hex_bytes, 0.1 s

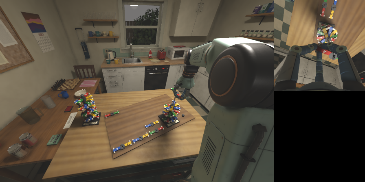R 283 368 464, 1 100 0, -12 0 99, 13, tips 0 -14 145, 13 7 144, -13 7 144. Base. Head -25 35. Camera 1573, 0 57 82, 100 0 0

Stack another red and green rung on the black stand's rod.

7FC80980C800800800FFF800800800800800800800800800800800800800800
